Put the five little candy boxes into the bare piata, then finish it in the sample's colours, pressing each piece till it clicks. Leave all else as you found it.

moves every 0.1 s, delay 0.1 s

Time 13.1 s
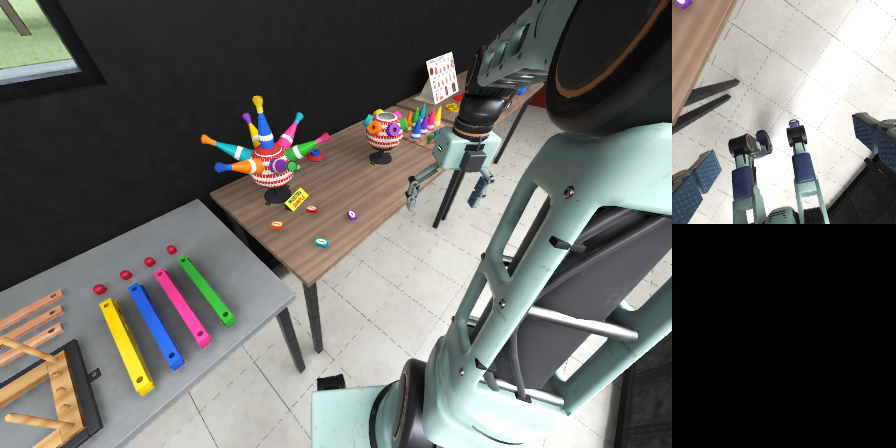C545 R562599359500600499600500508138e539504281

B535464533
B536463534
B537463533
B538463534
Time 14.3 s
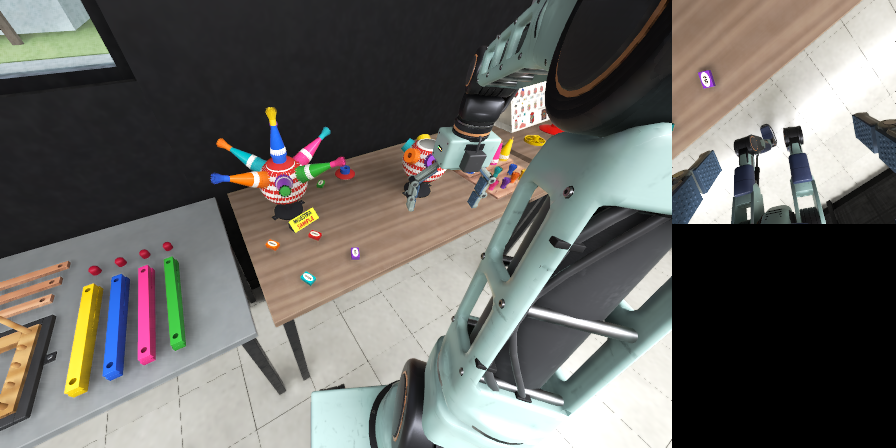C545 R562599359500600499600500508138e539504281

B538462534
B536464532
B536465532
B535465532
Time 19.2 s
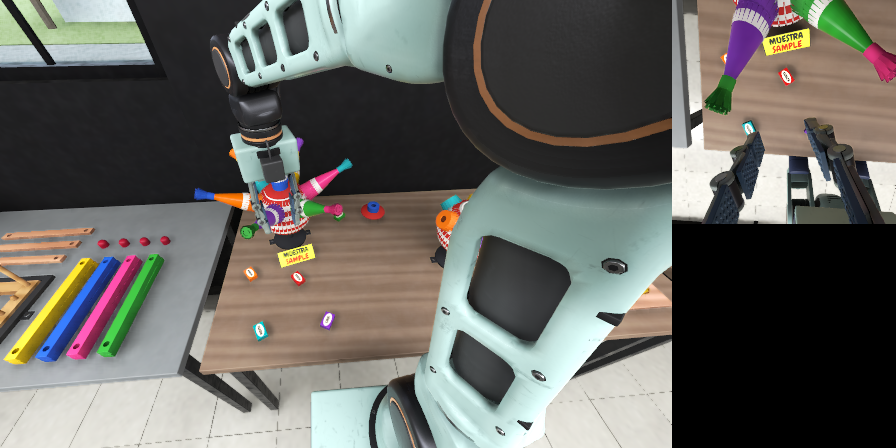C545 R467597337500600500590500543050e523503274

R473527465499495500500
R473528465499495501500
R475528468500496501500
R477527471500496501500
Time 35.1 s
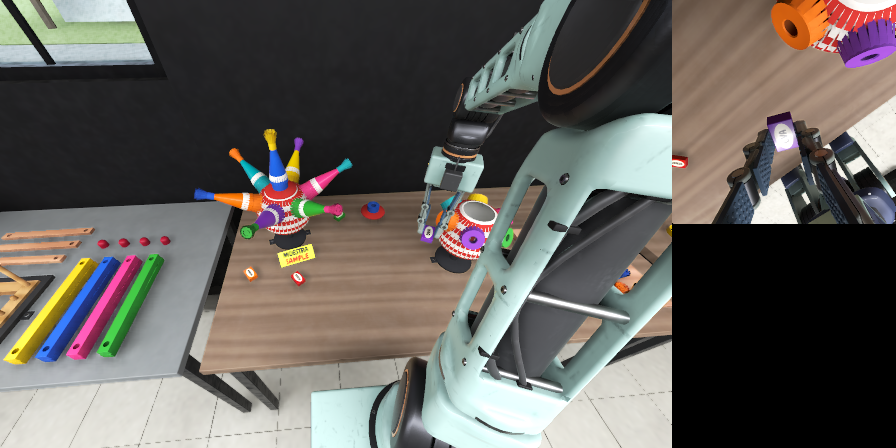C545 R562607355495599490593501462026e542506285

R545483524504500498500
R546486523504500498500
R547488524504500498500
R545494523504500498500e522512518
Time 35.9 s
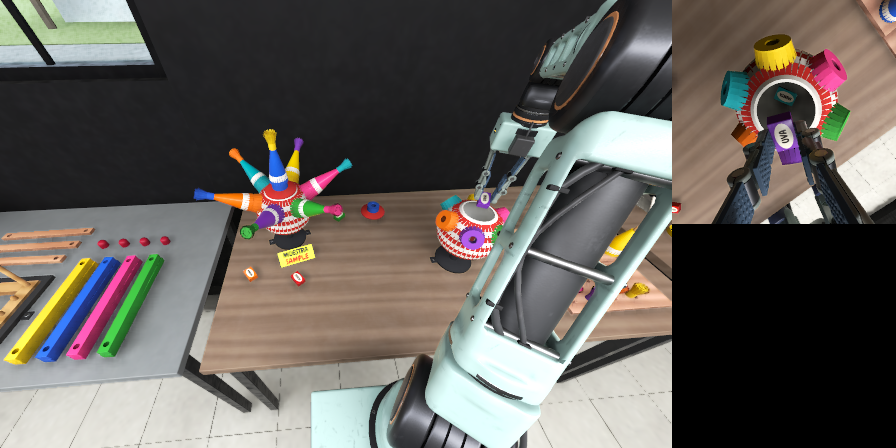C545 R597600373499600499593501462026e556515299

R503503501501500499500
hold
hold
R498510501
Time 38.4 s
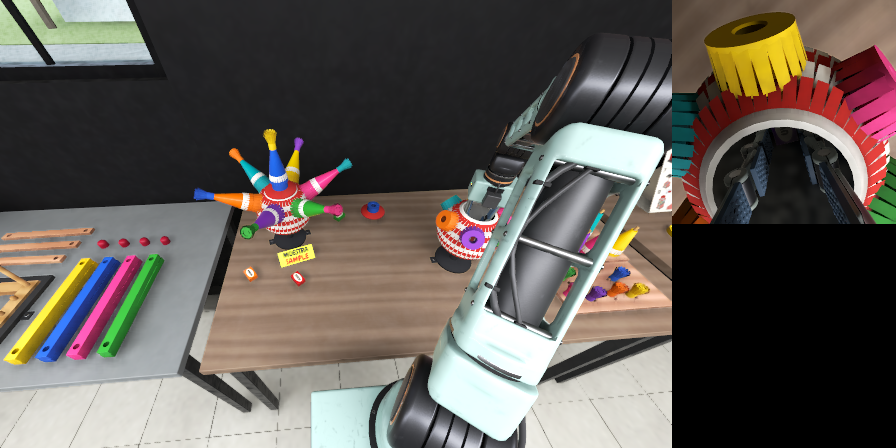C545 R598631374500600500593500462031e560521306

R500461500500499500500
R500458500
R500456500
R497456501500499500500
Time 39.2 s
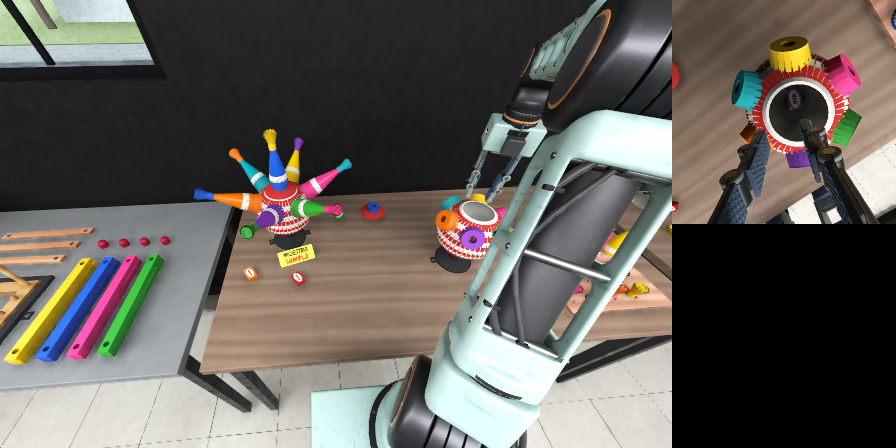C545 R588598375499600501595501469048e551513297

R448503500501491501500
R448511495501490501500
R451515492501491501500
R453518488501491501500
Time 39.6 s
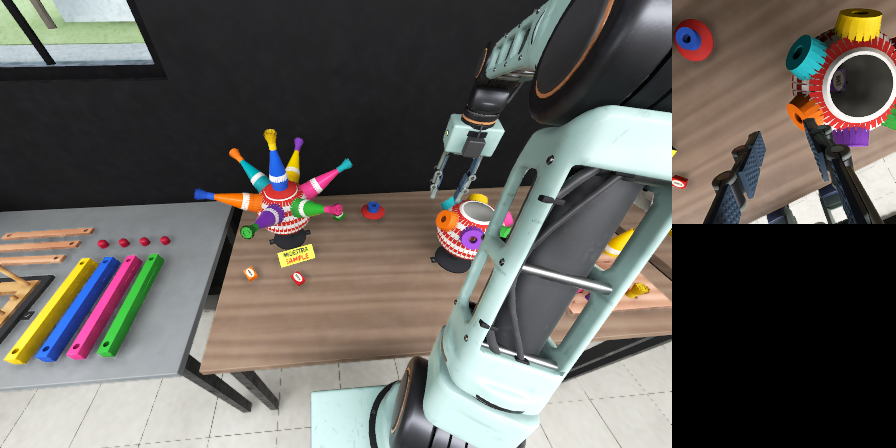C545 R563603373498600503599502485048e543509291

R454520485501490501500
R456521482501489501500
R456521478501489501500
R458522476501489501500
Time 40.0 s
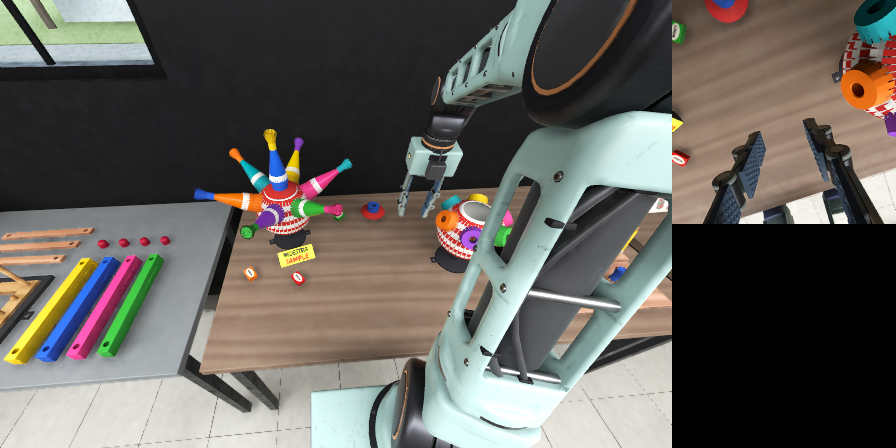C545 R543612364497600504600503501048e538506284

R459523475501489502500
R461522474502489502500
R461523473502488501500
R462522473501488500500
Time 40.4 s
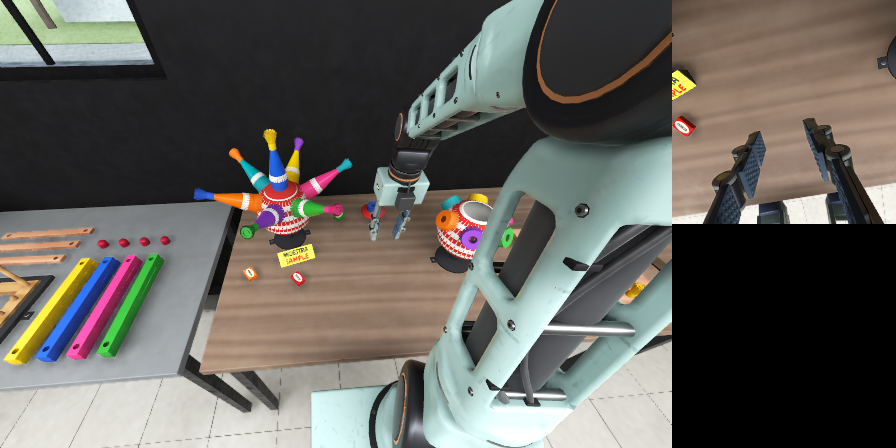C545 R528621355495600506599504517048e533504277

R461523474501488501500
R460523474502489501500
R459523474502489501500
R458523477501488501500
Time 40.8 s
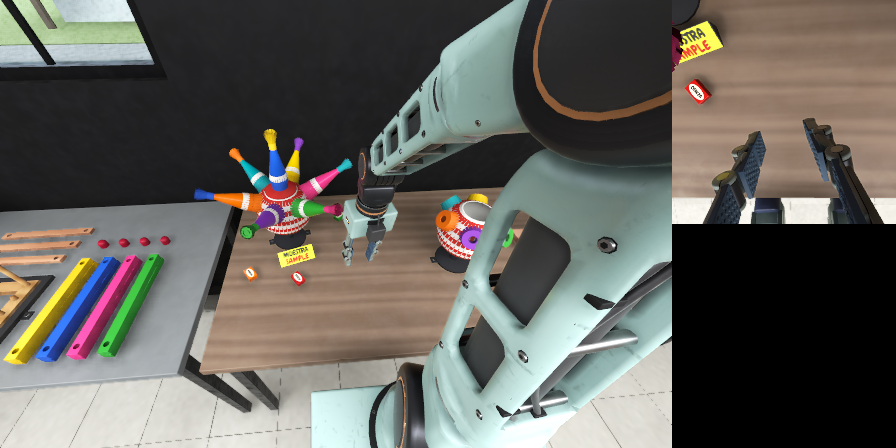C545 R508633342494599508593503536048e530503274

R456523480501488501500
R454520488502489501500
R451518496502489501500
R454515511502489501500e491511536
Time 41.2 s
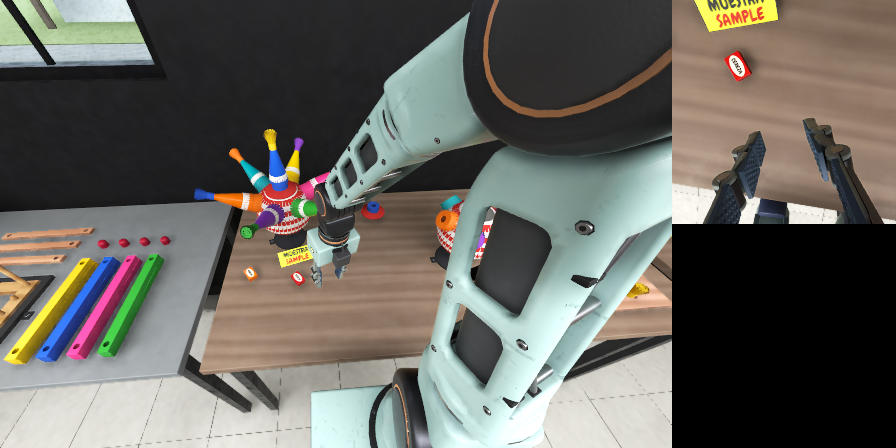C545 R488641338492599510586502552048e527505282

R456513522502489500500e490514541
R463515529502490500500e487517541
R472519529502491501500
R484520522501494501500
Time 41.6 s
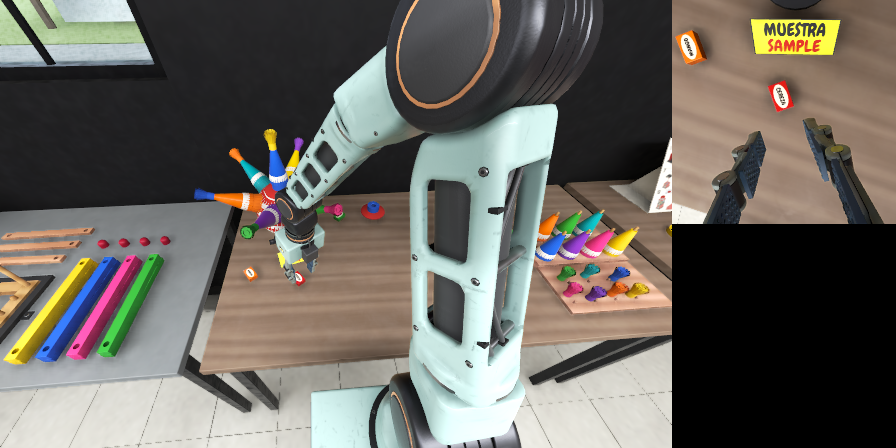C545 R474648349491599511578500563048e521512300

R493517513501496501500
R497510505
R501503501501499500500
hold
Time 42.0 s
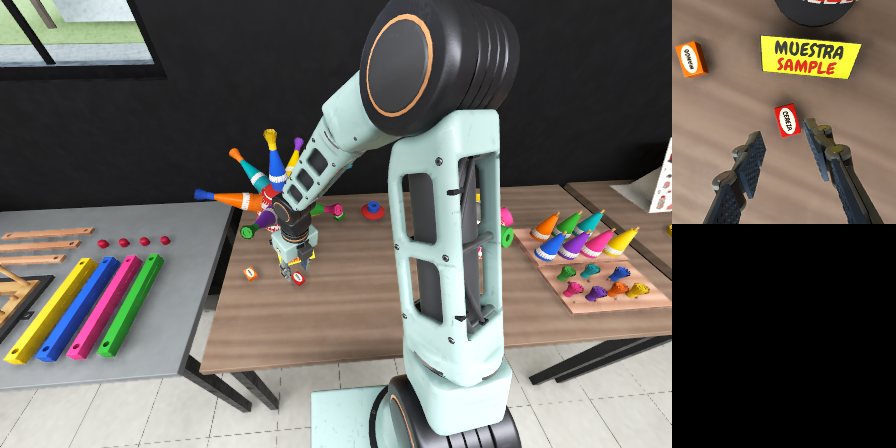C545 R472652352490599511575500566048e519516306

hold
R501507502
R501514503
R500519503
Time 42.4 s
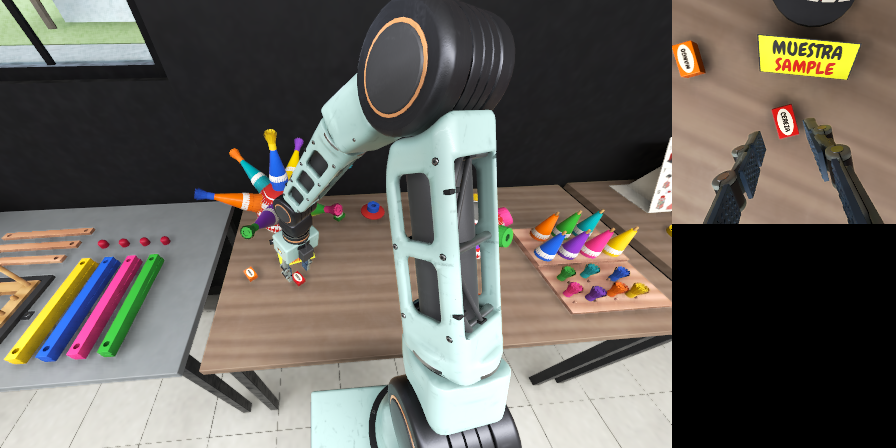C545 R473655353490599511575500566048e518517308

R499519503
R499516502
R499512501500500500477
R500507500
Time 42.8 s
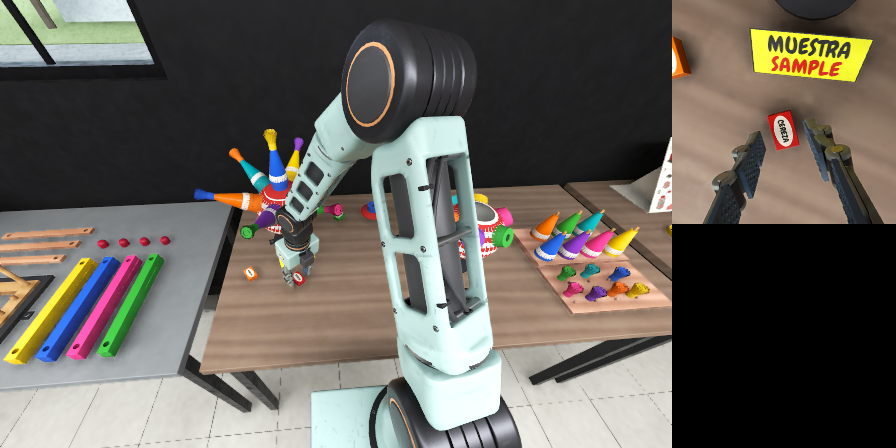C545 R472663354490599511575500566047e515521312

R500503501
hold
hold
R500501500
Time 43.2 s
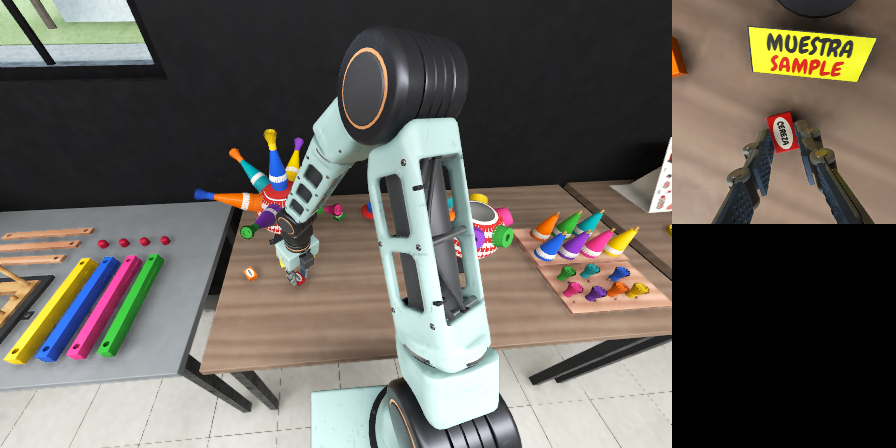C545 R472663354490599511575500566027e514521313

R500501500500500500497
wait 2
R501489498500501500500
R503476496
R506462494500501500500
R508453491499502499500
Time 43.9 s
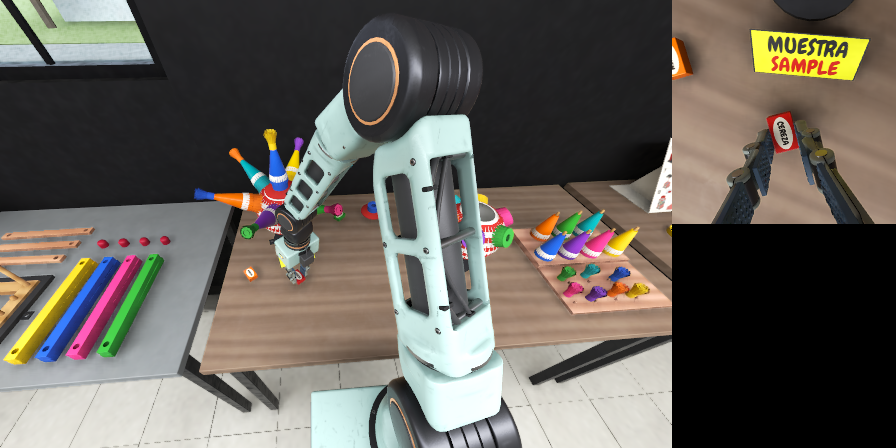C545 R474654352490599511576500565027e519516306

R512450486498503499500
R518452482497503499500
R528458481497503499500
R536464483498502499500
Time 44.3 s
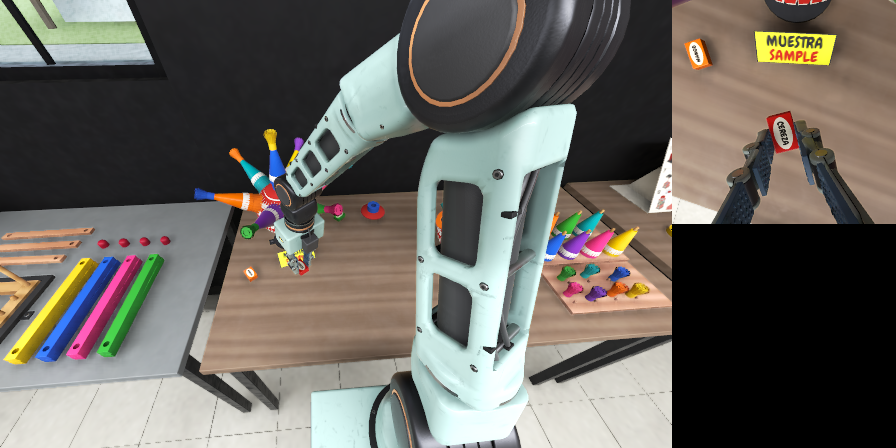C545 R482633345492599509579501561027e526506286

R543471492498502499500
R547475502498502499500
R548477512498502498500
R548477519498502498500
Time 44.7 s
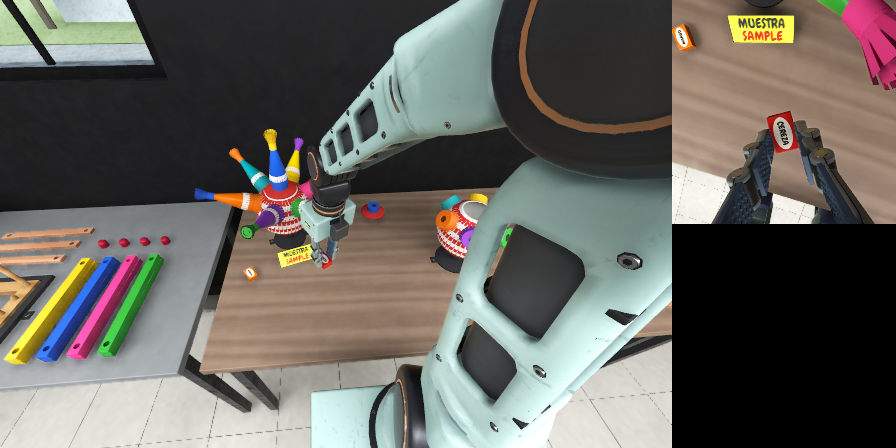C545 R499623344493599508580501559027e529503271

R546478524498502498500
R546478526498503498500
R545479526
R546479526499502499500
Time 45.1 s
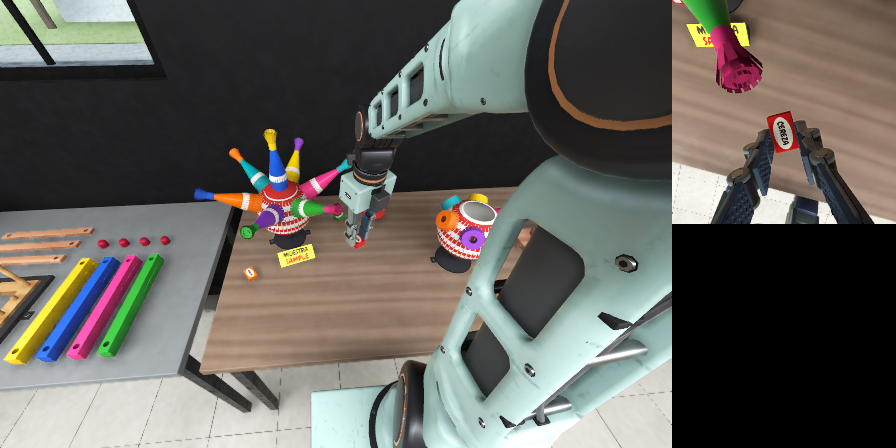C545 R519613354495600505583501556027e532503274

R546481525499502499500
R546482524499502498500
R546483523
R547484522500502499500
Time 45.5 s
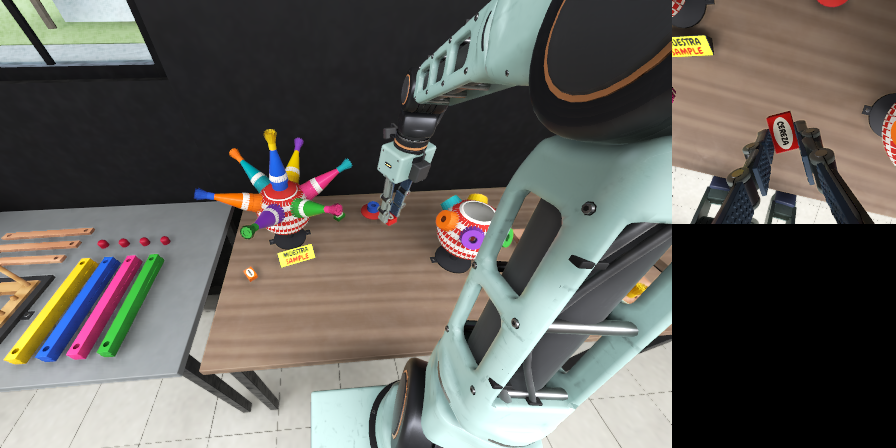C545 R539604365496600503584501554027e537505281

R550486519500502499500
R551489515499502498500
R554490512
R554493509500502499500
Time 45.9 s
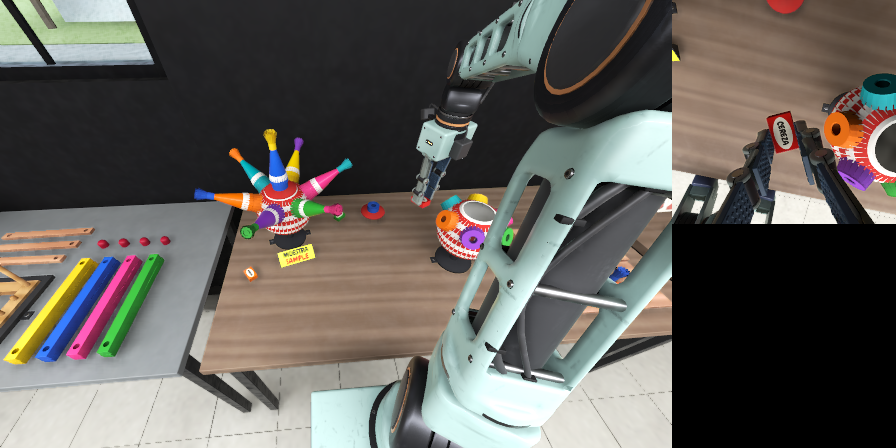C545 R561598372498600502585501552027e544508289

R555496506500502499500
R555499503499502498500
R552505501
R547510498500501499500
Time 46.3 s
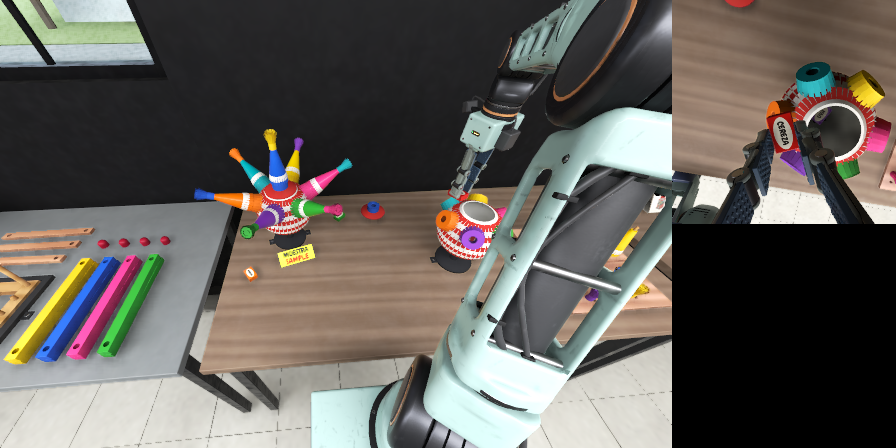C545 R585596374499600500587501550027e553513295

R534514497500502499500
R519514498
R507509500
R501503500500500499500
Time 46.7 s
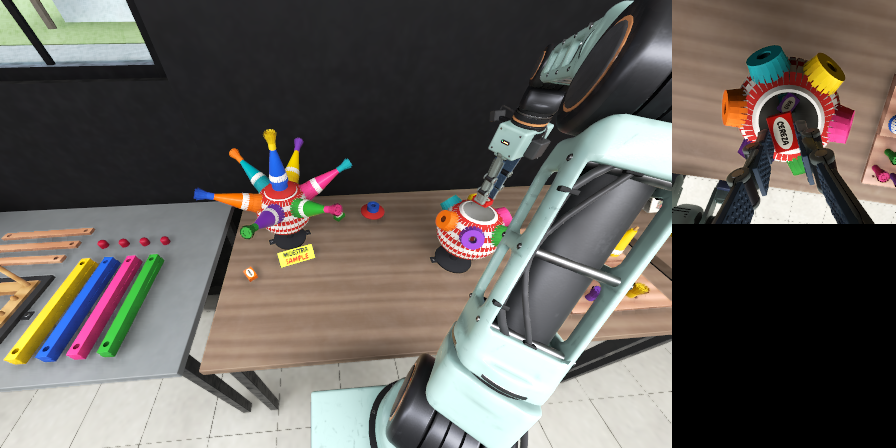C545 R598602374499600500588501548027e558515298

hold
hold
R500511501
R501522501
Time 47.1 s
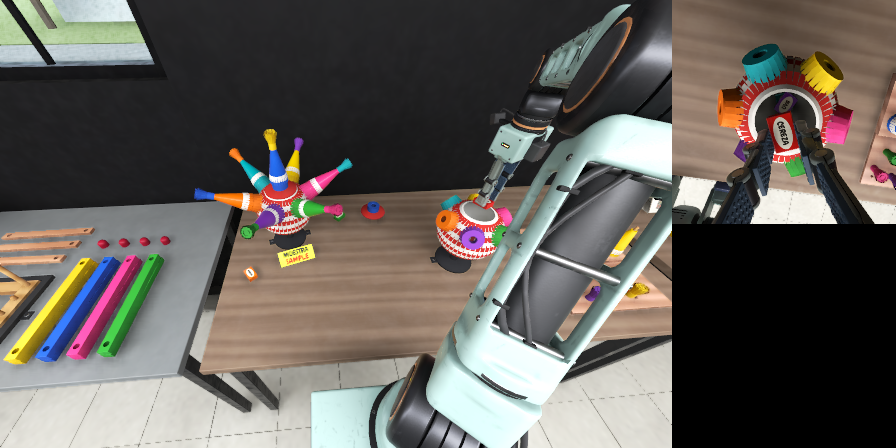C545 R598604374500600500588500548027e558515299

R501528500
R500530500e508505504
R500531500
R501531500
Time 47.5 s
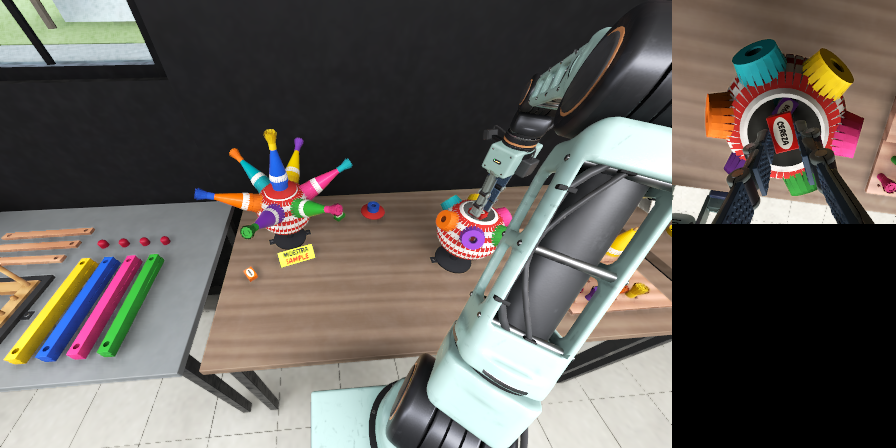C545 R598616374500600500588500548027e561518301

R500530500
R499530500
R500527500
R500520500500500500504
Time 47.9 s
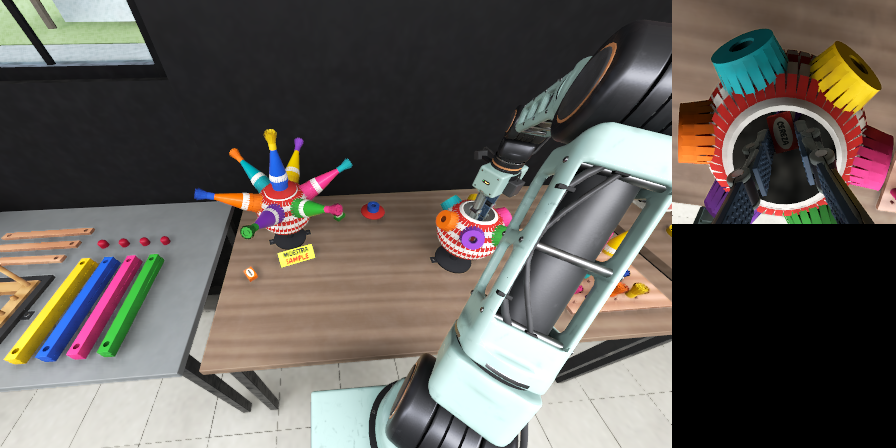C545 R598630374500600500588500548027e563521304

R500512499
hold
hold
hold
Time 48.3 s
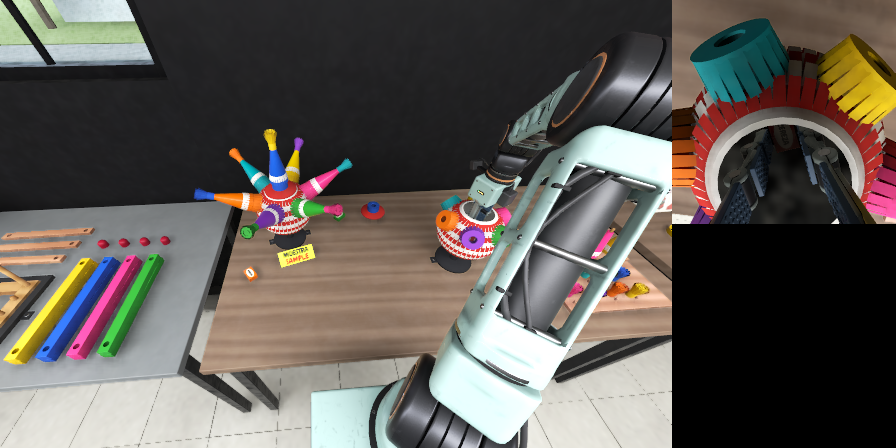C545 R598633374500600500588500548031e564522305

hold
R500488500
R500475500500501500500
R500464500
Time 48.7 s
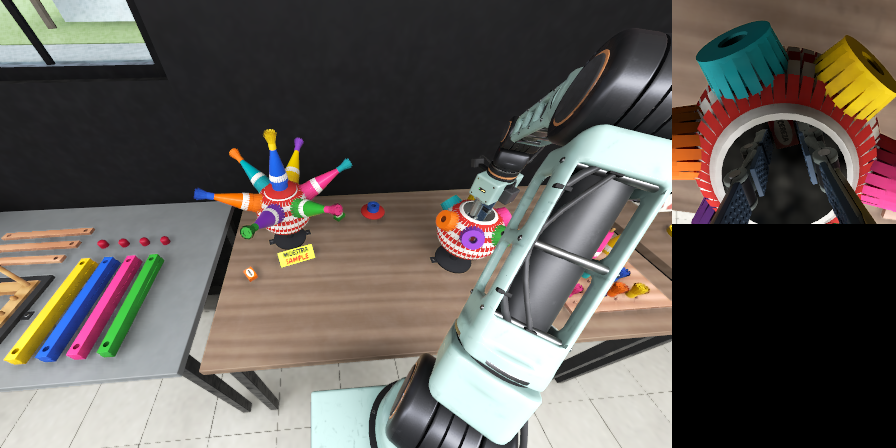C545 R598626374500600500588500547031e562520304

R500459500500501499500
R500455501500501499500
R497455500500502500530
R490454501501504500500
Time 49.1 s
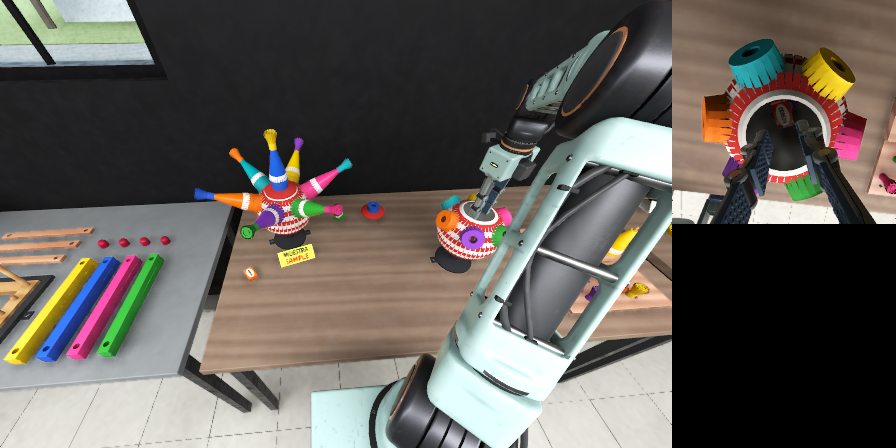C545 R597606374501600501589499545039e558516298

R480455503501506499500
R468458504501507498500
R460465504502509498500
R455471503502510498500
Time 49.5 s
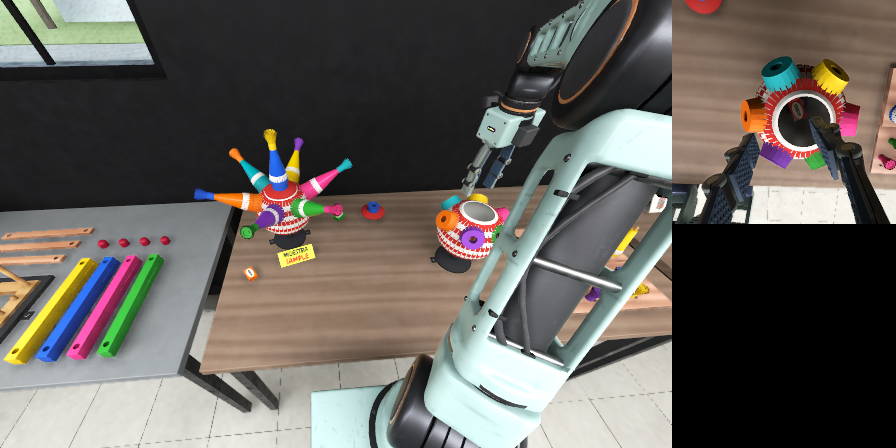C545 R582589375504600504594495533061e549510293

R451474503502510499500
R450478503502509499500
R449480502503509499500
R447482501503510499500
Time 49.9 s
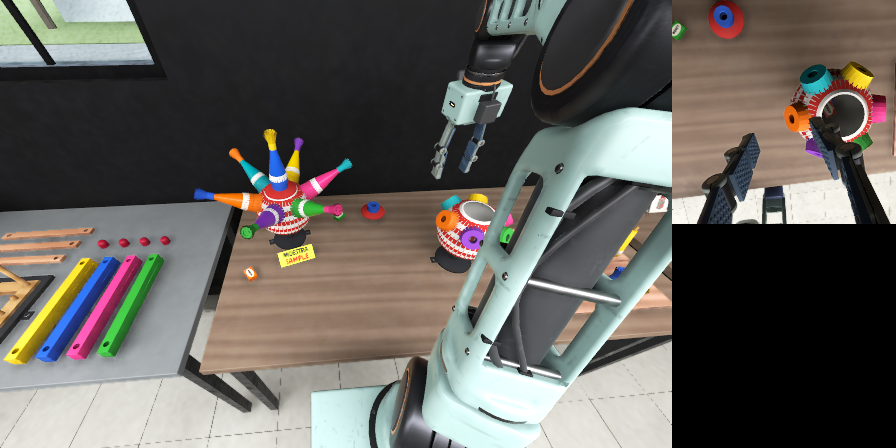C545 R563580376507600507597491521061e540507286

R447484500502510499500
R447485499502510499500
R445486498503510499500
R446488495503510499500
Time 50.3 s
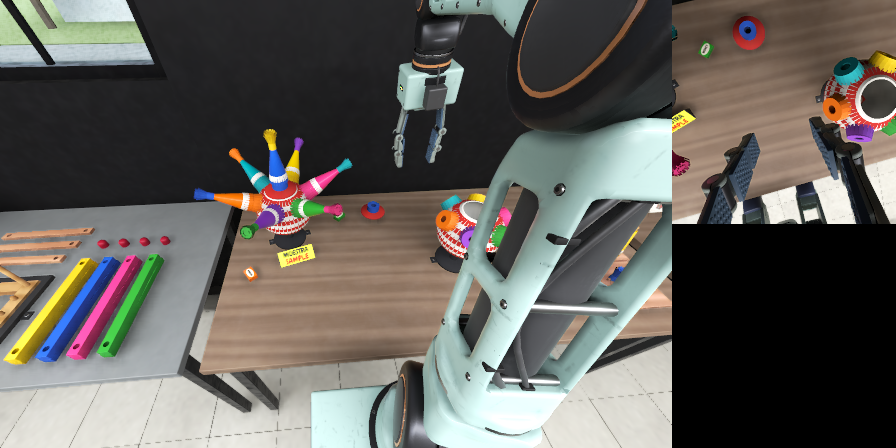C545 R540573376511599509599488505061e534505282

R446490494503510499500
R446490493504510499500
R446491491504509500500
R448493489503509500500
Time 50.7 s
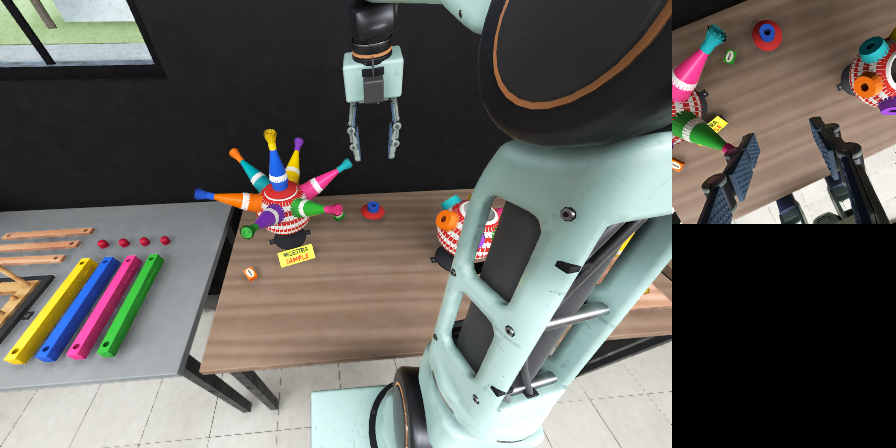C545 R516569373515598513598486490061e529504280

R447494488503510500500
R447496486503510499500
R447497485503509500500
R447499483503509500500
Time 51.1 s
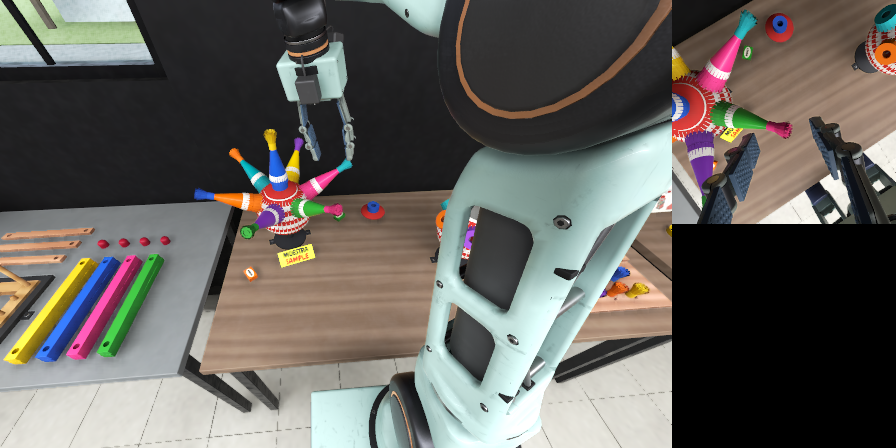C545 R493567367519597516596486475061e524505281

R447501481504509500500
R447503481504509500500
R450505480503509500500
R451509481503508500500e482507514
